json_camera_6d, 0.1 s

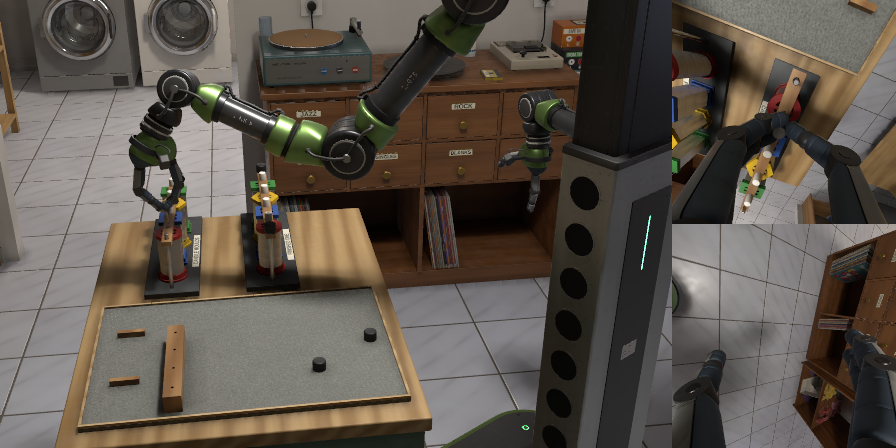R 474 -104 2252, -19 57 80, -34 -80 49, 126, tips 0 -75 146, 12 74 147, -12 74 147. L -344 -42 1724, 8 88 46, -92 24 -30, 1, tips 0 9 145, 12 -4 146, -12 -14 146. Base. Camera 1717, -1 -90 -44
{"right": {"position": [0.474, -0.104, 2.252], "rotation": [-0.920, 0.184, -0.346, -0.343, -0.804, 0.486], "gripper": 0.126, "thumb": [0.000, -0.075, 0.146], "index": [0.012, 0.074, 0.147], "middle": [-0.012, 0.074, 0.147]}, "left": {"position": [-0.344, -0.042, 1.724], "rotation": [0.376, 0.400, -0.836, -0.923, 0.242, -0.299], "gripper": 0.001, "thumb": [0.000, 0.009, 0.145], "index": [0.012, -0.004, 0.146], "middle": [-0.012, -0.014, 0.146]}, "base": [0.000, 0.000, 0.000]}

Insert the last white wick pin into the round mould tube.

{"right": {"position": [0.474, -0.104, 2.252], "rotation": [-0.920, 0.184, -0.346, -0.343, -0.804, 0.486], "gripper": 0.126, "thumb": [0.000, -0.075, 0.146], "index": [0.012, 0.074, 0.147], "middle": [-0.012, 0.074, 0.147]}, "left": {"position": [-0.344, -0.017, 1.737], "rotation": [0.376, 0.403, -0.835, -0.923, 0.246, -0.297], "gripper": 0.000, "thumb": [0.000, 0.005, 0.143], "index": [0.012, -0.006, 0.147], "middle": [-0.012, -0.002, 0.141]}, "base": [0.000, 0.000, 0.000]}
